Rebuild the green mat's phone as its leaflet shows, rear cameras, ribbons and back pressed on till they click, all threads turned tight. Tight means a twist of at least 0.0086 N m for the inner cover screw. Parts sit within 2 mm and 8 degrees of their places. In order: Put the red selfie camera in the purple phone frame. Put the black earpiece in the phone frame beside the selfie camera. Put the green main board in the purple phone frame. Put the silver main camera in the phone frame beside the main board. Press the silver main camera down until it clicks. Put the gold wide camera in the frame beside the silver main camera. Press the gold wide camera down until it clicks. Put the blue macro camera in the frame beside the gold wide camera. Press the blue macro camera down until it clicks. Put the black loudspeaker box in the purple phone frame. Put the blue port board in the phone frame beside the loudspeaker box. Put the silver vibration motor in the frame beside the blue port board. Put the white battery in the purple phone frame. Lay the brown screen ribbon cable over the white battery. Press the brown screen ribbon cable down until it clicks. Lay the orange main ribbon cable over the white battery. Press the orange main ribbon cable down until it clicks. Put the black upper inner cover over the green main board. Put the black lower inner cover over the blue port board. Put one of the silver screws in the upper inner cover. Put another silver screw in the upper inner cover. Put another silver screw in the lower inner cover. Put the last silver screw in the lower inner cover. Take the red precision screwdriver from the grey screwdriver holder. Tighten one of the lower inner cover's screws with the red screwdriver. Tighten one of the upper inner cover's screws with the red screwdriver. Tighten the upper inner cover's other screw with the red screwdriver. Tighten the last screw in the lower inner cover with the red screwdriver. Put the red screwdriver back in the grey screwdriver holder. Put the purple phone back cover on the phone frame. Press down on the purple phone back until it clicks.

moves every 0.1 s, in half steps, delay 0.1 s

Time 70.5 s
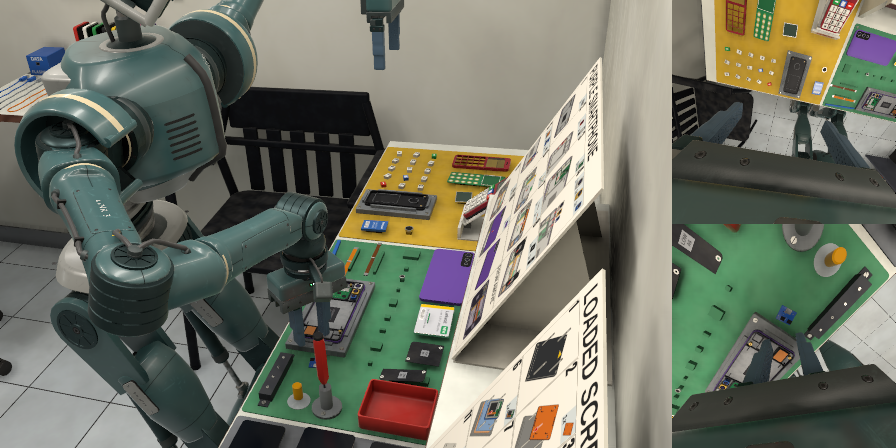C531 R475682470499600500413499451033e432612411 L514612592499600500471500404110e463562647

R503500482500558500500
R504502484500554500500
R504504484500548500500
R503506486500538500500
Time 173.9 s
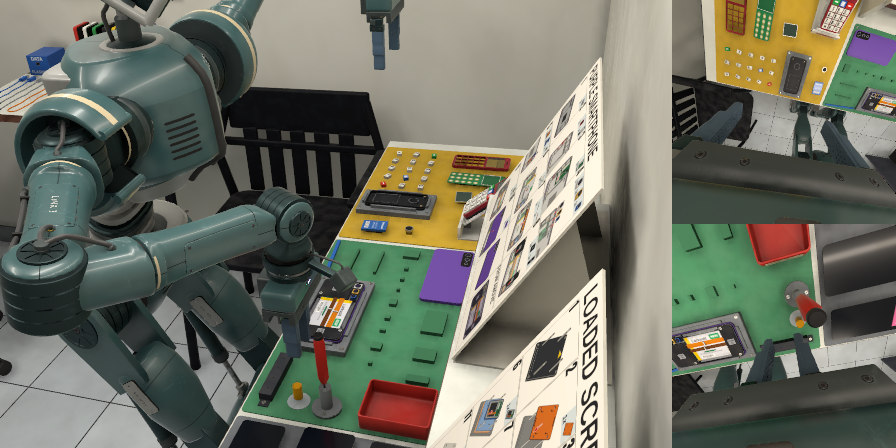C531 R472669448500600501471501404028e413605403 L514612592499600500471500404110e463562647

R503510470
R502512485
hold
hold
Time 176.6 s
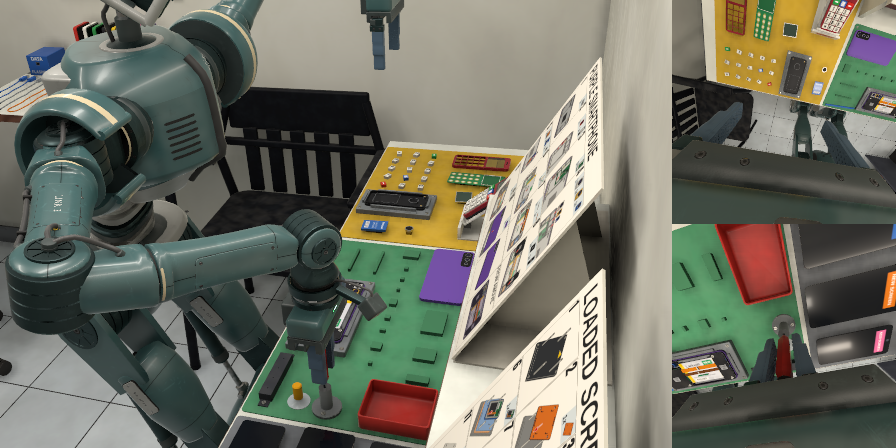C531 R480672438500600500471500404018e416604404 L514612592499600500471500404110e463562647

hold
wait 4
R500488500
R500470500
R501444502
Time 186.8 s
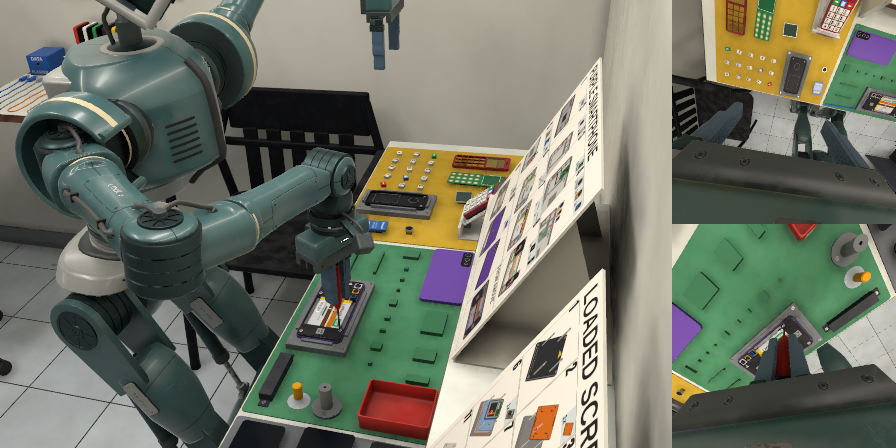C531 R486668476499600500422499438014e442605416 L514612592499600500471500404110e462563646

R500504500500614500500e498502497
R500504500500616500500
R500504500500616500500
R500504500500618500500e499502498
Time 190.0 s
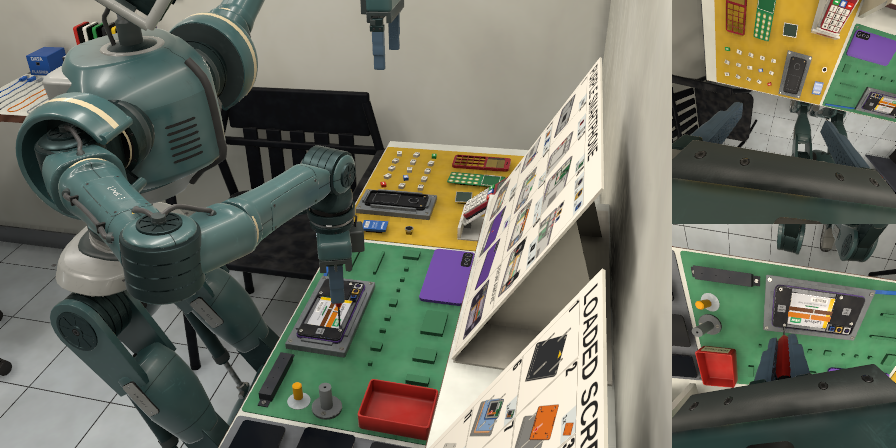C531 R486667476500600500484500599014e442606416 L514612592499600500471500404110e462563646

R500500500502386499500
R500500500500386500500e502496499
R500500500500386500500
R500500500500386500500
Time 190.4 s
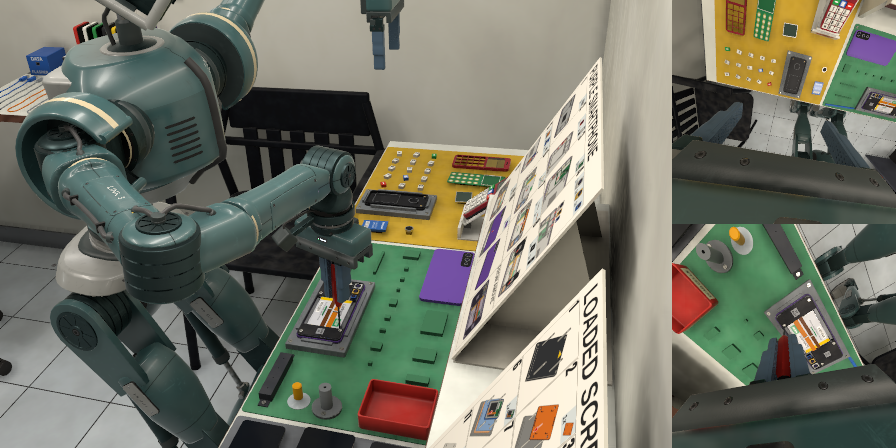C531 R486667476500600500415500553014e442605416 L514612592499600500471500404110e462563646

R500500500502388499500
R500500500502386499500e502496499
R500500500500386500500
R500500500500386500500
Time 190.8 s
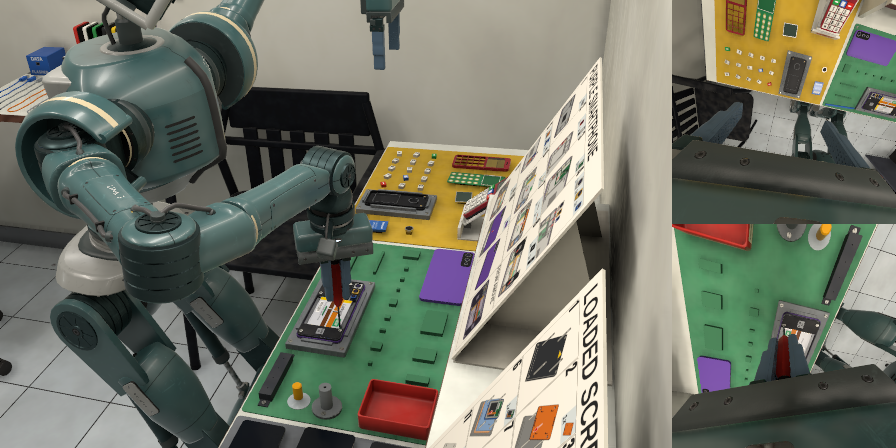C531 R486667476500600501404500473014e442605416 L514612592499600500471500404110e462563646

R500500500500386500500
R500500500500386500500
R500500500500388500500e500494500 Le499500498
R500500500500394500500
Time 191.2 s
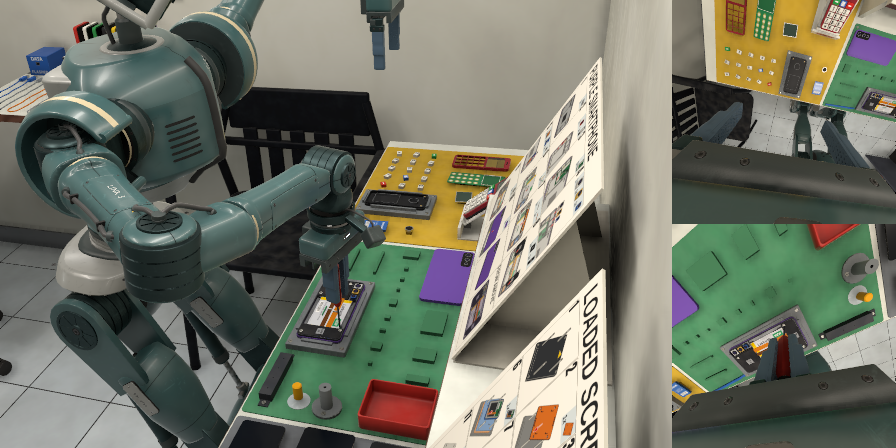C531 R486667476500600500455500411014e442605416 L514612592499600500471500404110e462563646

R500504500500432500500
R500508500500474500500
R500508500
hold
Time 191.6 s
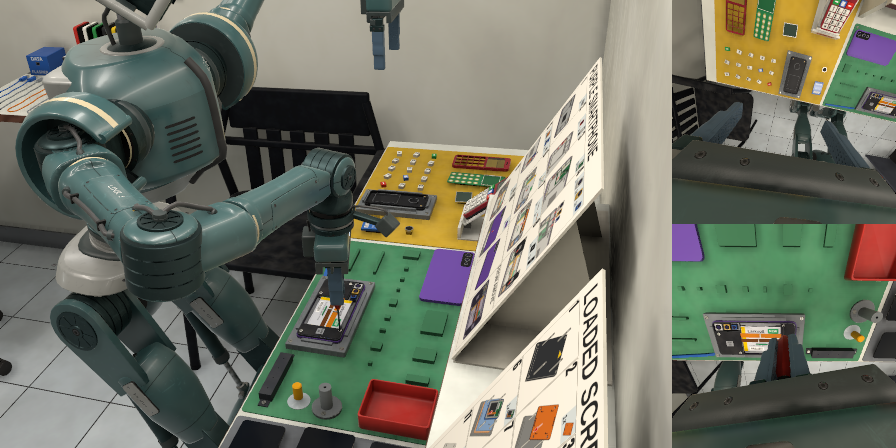C531 R486668476499600500495500400014e442605416 L514612592499600500471500404110e462563646

hold
R500504500500546500500
R500504500500594500500
R500504500500614500500e499502498
R500504500500614500500
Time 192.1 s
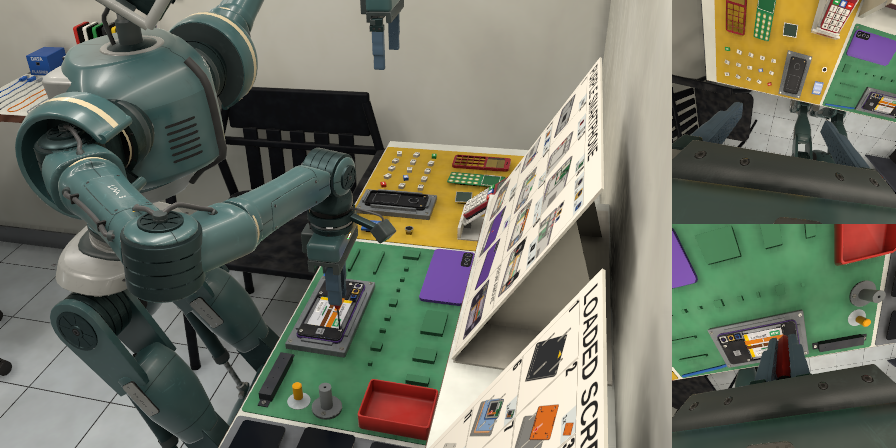C531 R486668476499600500463500407014e442605416 L514612592499600500471500404110e462563646

R500504500500616500500
R500504500500616500500
R500504500500616500500e499500498
R500504500500616500500
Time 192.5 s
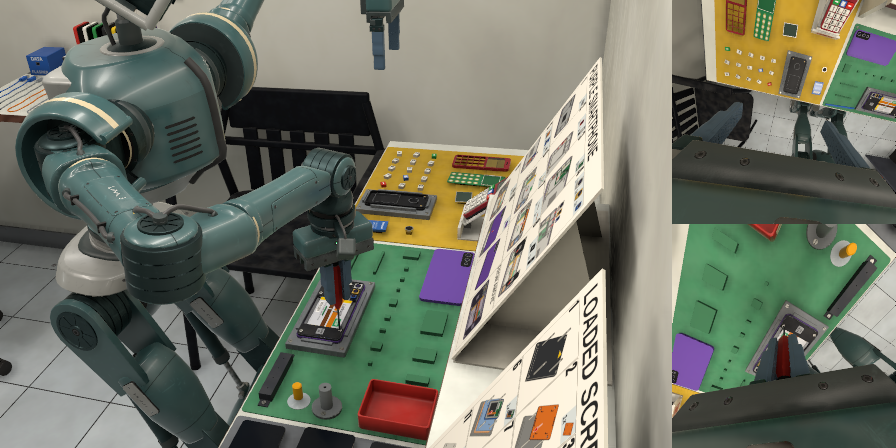C531 R486668476499600500407499464014e442606416 L514612592499600500471500404110e462563646

R500504500500616500500
R500502500500616500500
R500502500498614501500
R500502500498614501500e502496499
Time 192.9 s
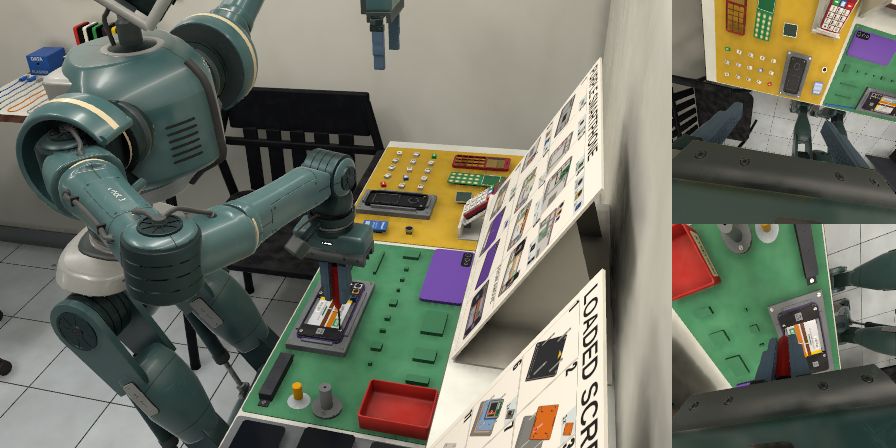C531 R486668476499600501411499546014e442606416 L514612592499600500471500404110e462563646

R500502500500616500500
R500502500500614500500
R500502500498614501500
R500502500498614501500
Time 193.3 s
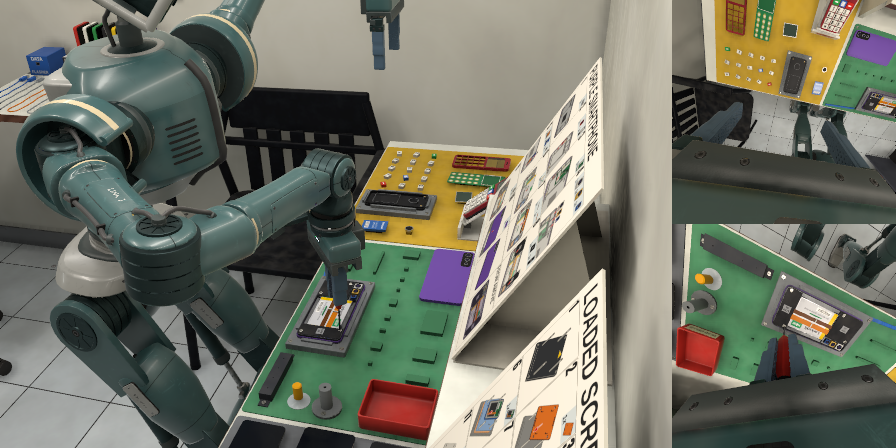C531 R486668476500600501475499597014e442606416 L514612592499600500471500404110e462563646

R500502500500614500500
R500502500500612500500e500498500
R500502500500614500500
R500502500498616501500
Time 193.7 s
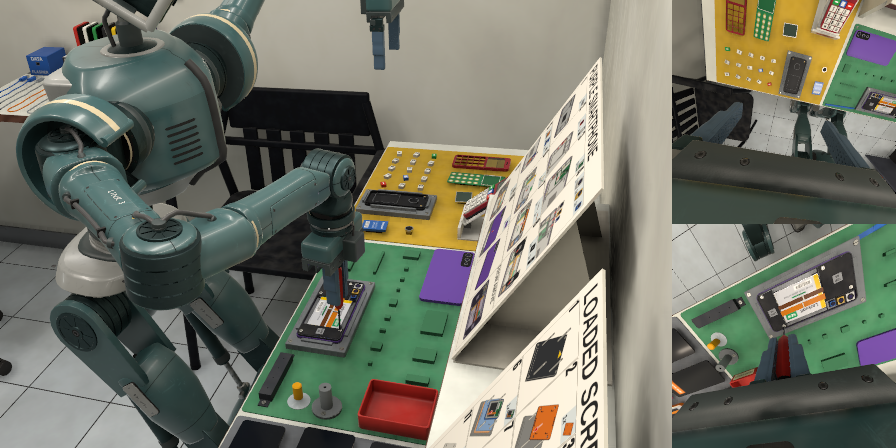C531 R486668476500600501555500584014e442607416 L514612592499600500471500404110e462563646

R500502500498616501500
R500502500500612500500
R500502500500614500500
R500502500500606500500e501500502
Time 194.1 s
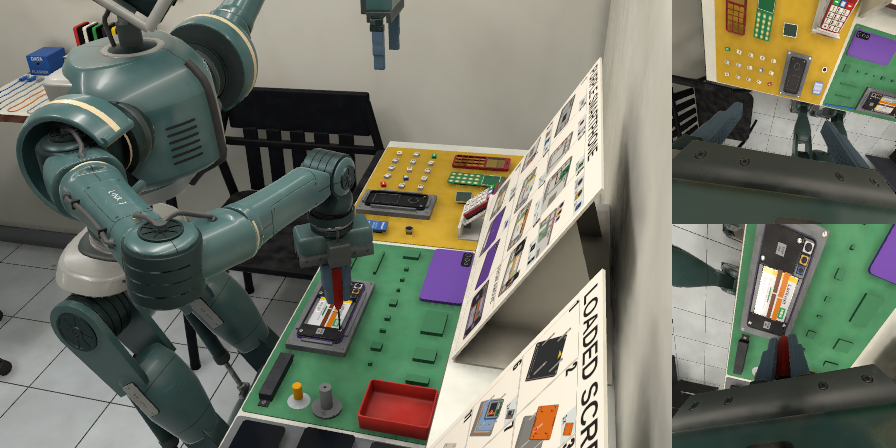C531 R486668476500600500599500514014e442608416 L514612592499600500471500404110e462563646

R500498500501568502500
R500492500501518502500
R500492500500458500500
R502496499499412498500
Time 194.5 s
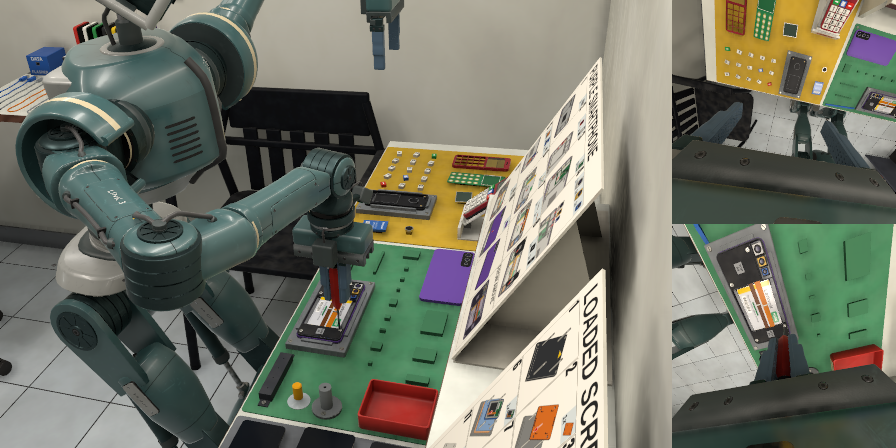C531 R486668476499600501594501466014e442608416 L514612592499600500471500404110e462563646

R500500500502392499500
R500500500502388499500
R500500500500388500500e502490499
R500500500499388498500
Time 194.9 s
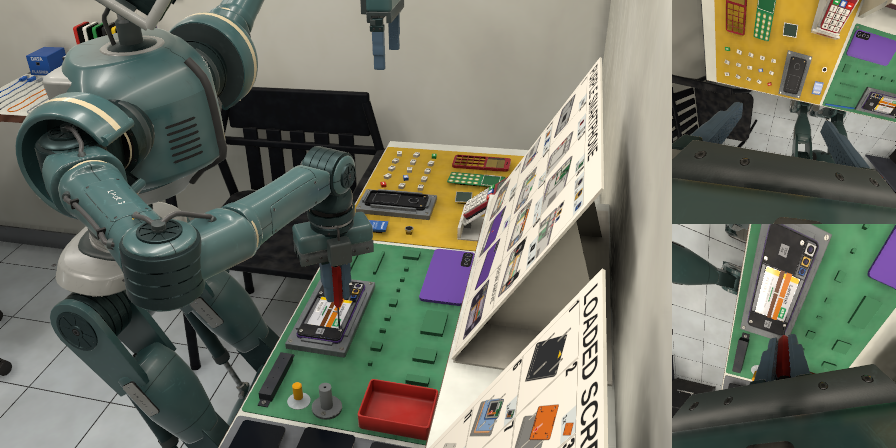C531 R486667476499600501593500537014e442608416 L514612592499600500471500404110e462563646

R500498500500386500500
R500498500502388499500
R500500500502386499500
R500500500500386500500e499492498
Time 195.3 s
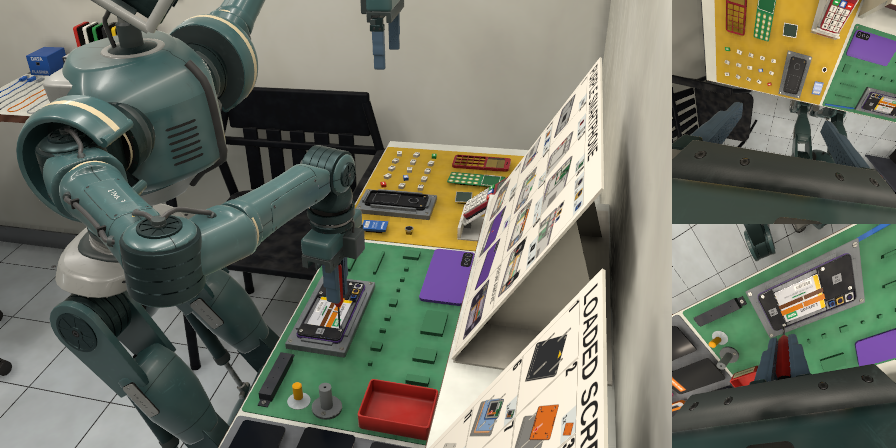C531 R486667476500600500536500593014e442607416 L514612592499600500471500404110e462563646

R500500500500386500500
R500500500500386500500
R500502500502386499500
R500500500502386499500
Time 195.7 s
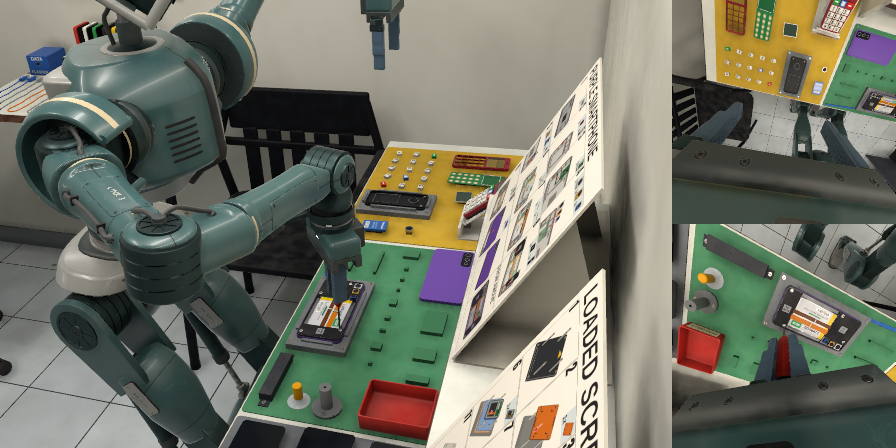C531 R486667476499600500455500589014e442606416 L514612592499600500471500404110e462563646

R500500500500386500500
R500498500500386500500e503492501
R502500499500386500500
R500500500502388499500
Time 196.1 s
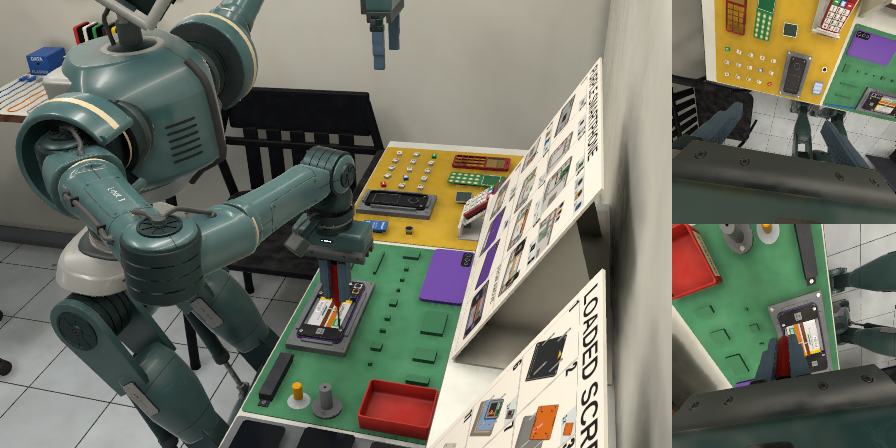C531 R486667476499600500403499526014e442606416 L514612592499600500471500404110e462563646

R500500500502386499500
R500500500500388500500
R500500500500388500500
R500500500500386500500e503496501
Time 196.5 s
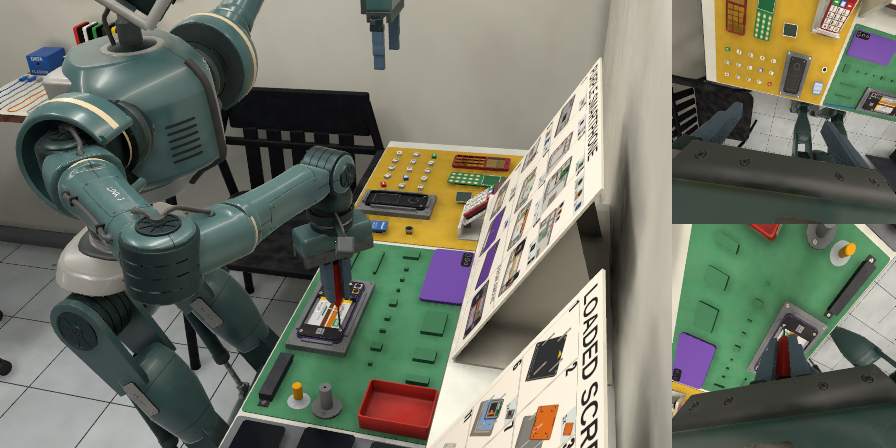C531 R486667476500600500415500447014e442606416 L514612592499600500471500404110e462563646

R500500500500386500500
R500500500500386500500
R500500500500386500500
R500500500500388500500e502496499
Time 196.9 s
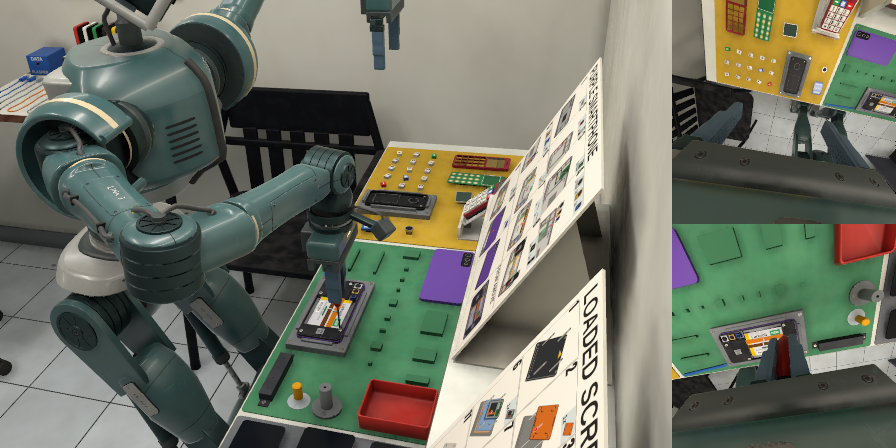C531 R486667476500600500483500401014e442606416 L514612592499600500471500404110e462563646

R500500500500386500500
R500500500502394499500
R500506500500432500500
R500510500
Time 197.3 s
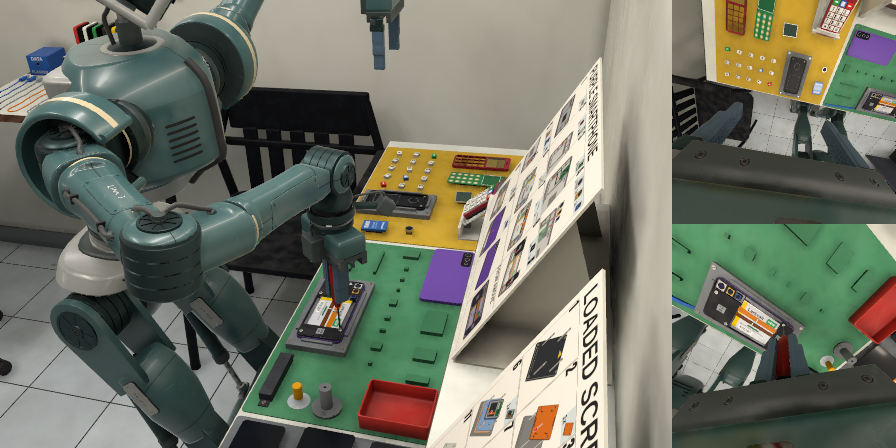C531 R486667476500600500560500420014e442605416 L514612592499600500471500404110e462563646

R500508500500496500500
hold
hold
hold
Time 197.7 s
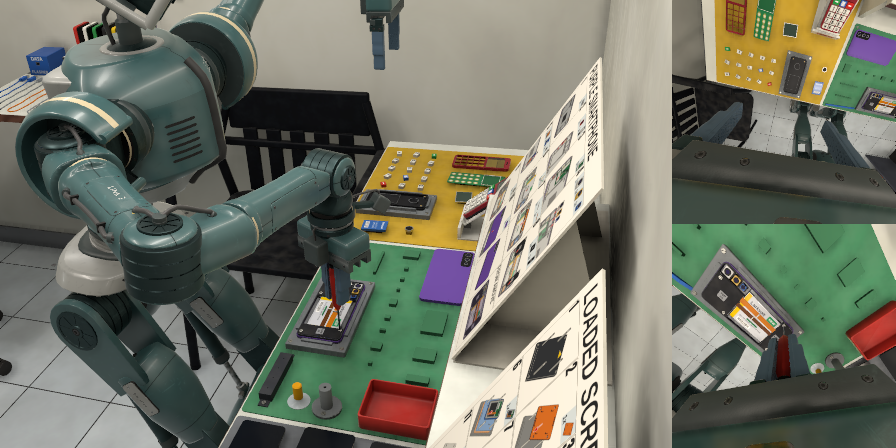C531 R486668476500600500569501427014e442606416 L514612592499600500471500404110e462563646

R500502500500546500500e499498498
R500502500500592500500
R500502500500610500500
R500502500500610500500e500500500
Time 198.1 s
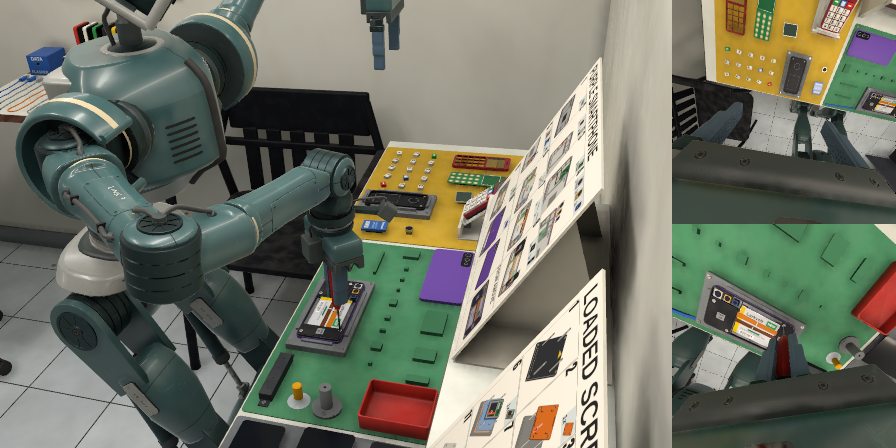C531 R486668476500600500534500406014e442606416 L514612592499600500471500404110e462563646

R500502500500614500500
R500502500500612500500
R500502500500612500500
R500502500500610500500e500500500
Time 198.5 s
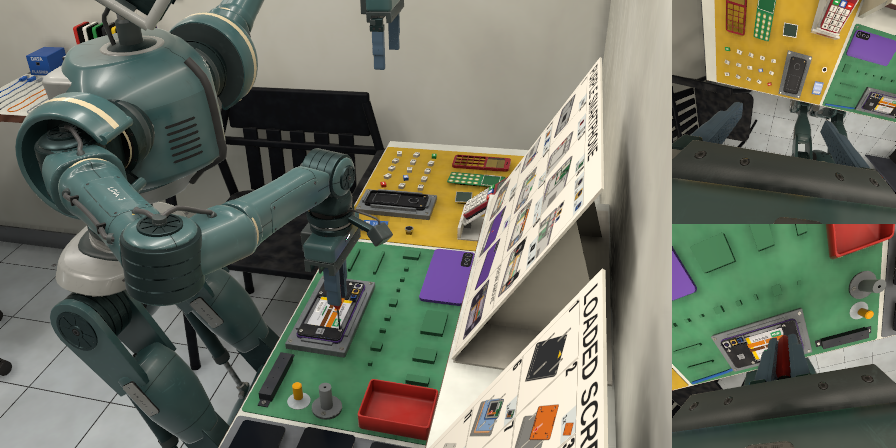C531 R486668476500600500454500411014e442606416 L514612592499600500471500404110e462563646

R500502500500610500500
R500502500500612500500
R500502500501612502500
R500502500501610502500
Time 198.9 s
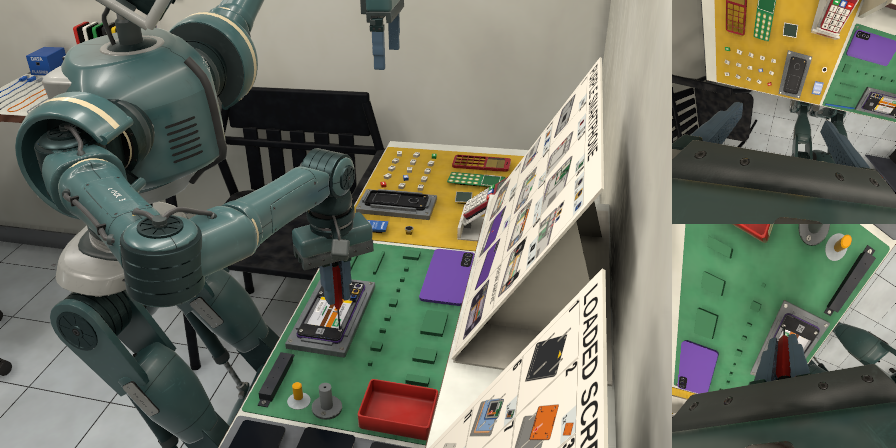C531 R486668476500600500404500472014e442607416 L514612592499600500471500404110e462563646

R500502500500610500500e500498500
R500502500498610501500
R500502500498610501500
R500502500500610500500
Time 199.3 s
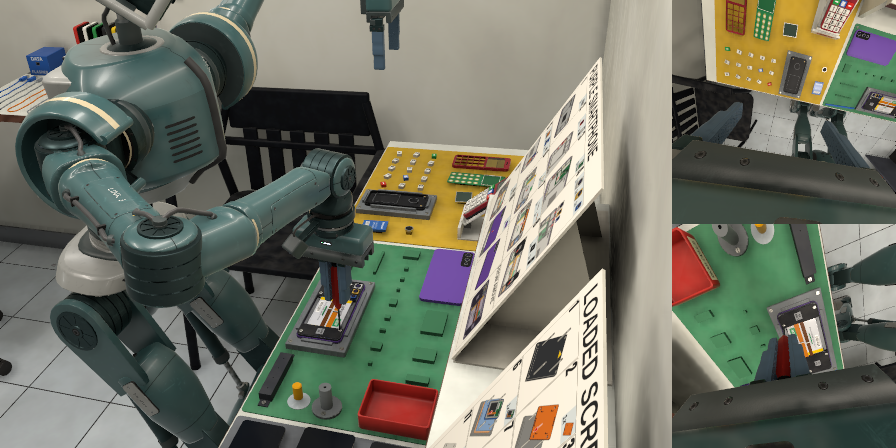C531 R486668476499600500413499550014e442607416 L514612592499600500471500404110e462563646

R500502500500610500500
R500502500500608500500e500498500
R500502500500588500500
R500502500500568500500
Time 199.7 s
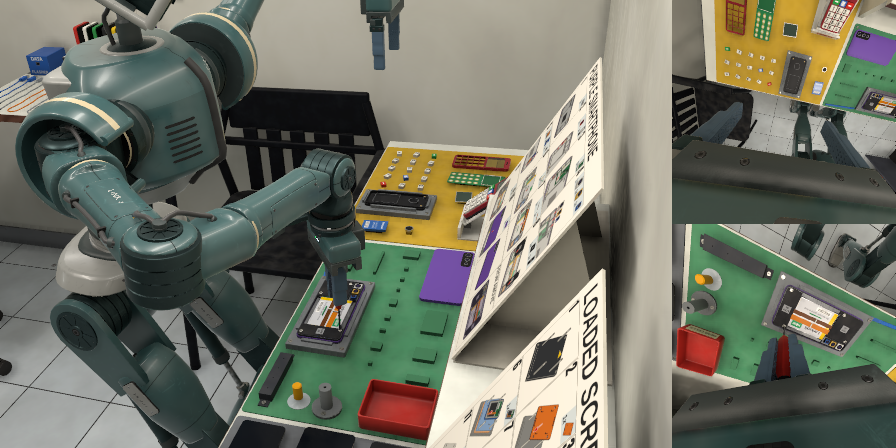C531 R486668476500600500474499597014e442607416 L514612592499600500471500404110e462563646

R500502500500556500500
R500502500500554500500
R500502500500554500500
R500502500500552500500
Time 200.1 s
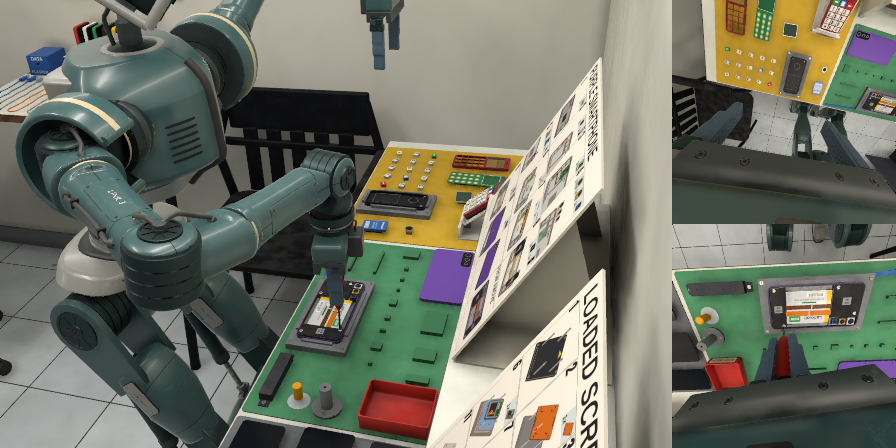C531 R486668476500600500516500599014e442608416 L514612592499600500471500404110e462563646

R500502500500552500500
R500502500500554500500
R500502500501554502500
R500502500501554502500
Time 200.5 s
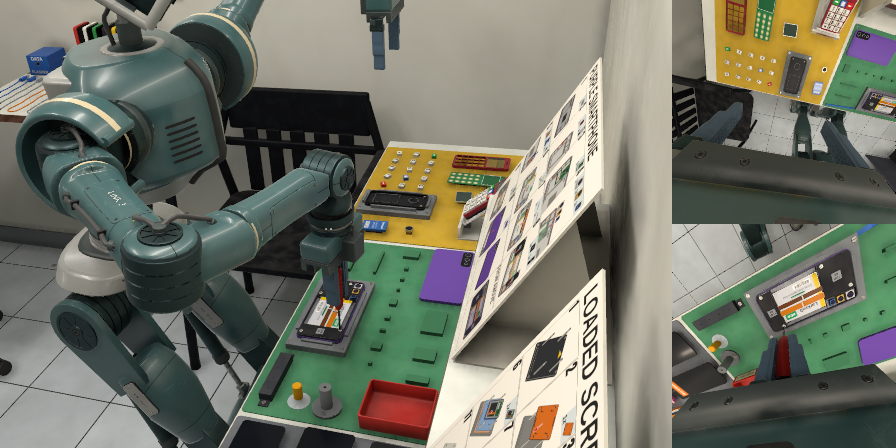C531 R486668476500600500553500585014e442609416 L514612592499600500471500404110e462563646

R500502500500554500500
R500502500500554500500e500496500
R500502500500554500500
R500502500500552500500
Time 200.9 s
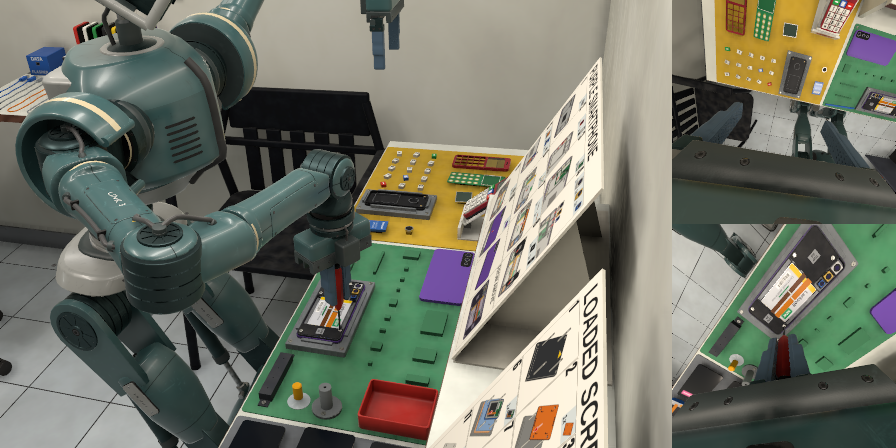C531 R486668476500600501582500558014e442609416 L514612592499600500471500404110e462563646

R500500500500498500500
hold
hold
hold
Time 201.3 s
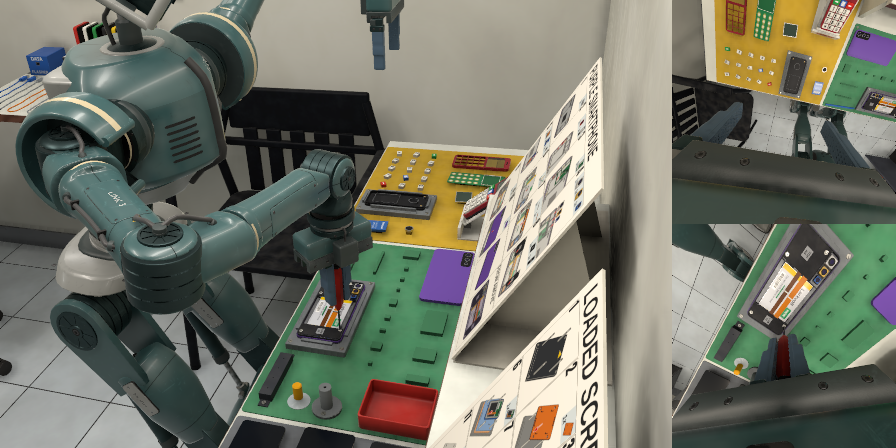C531 R486668476500600500584500554014e442609416 L514612592499600500471500404110e462563646

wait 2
R501490502
R501482506500492500500
R501484513500458500500
R502494520500420500500
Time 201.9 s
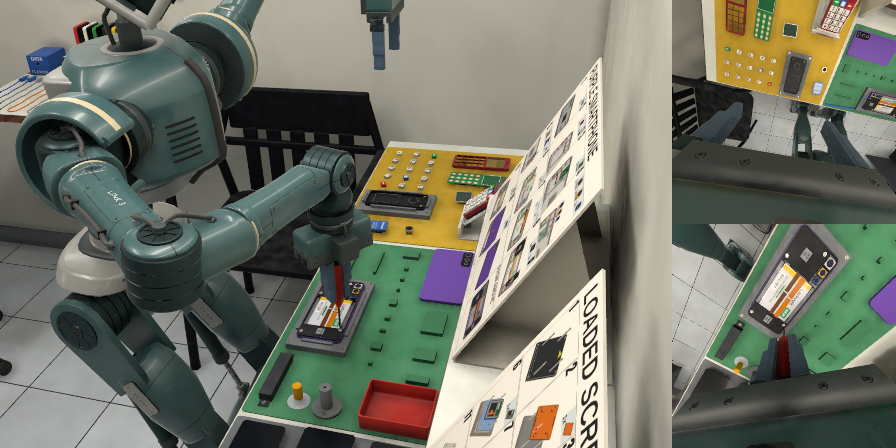C531 R486666476500600501583500556014e442608416 L514612592499600500471500404110e462563646

R503498521500400500500
R503498521500396500500e517494513
R502498522500396500500e517490513
R502498522500396500500
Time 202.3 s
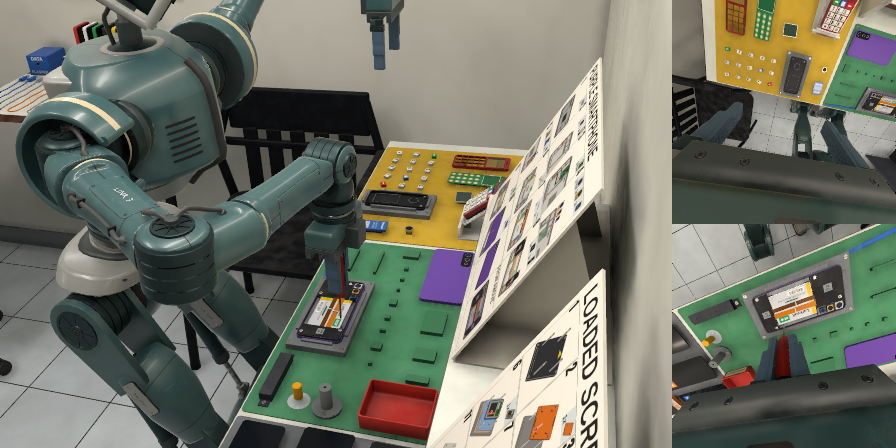C531 R486666480499600500531500595014e446607419 L514612592499600500471500404110e462563646

R503500524500396500500
R504498526502396499500
R505500527502396499500
R506500529500398500500
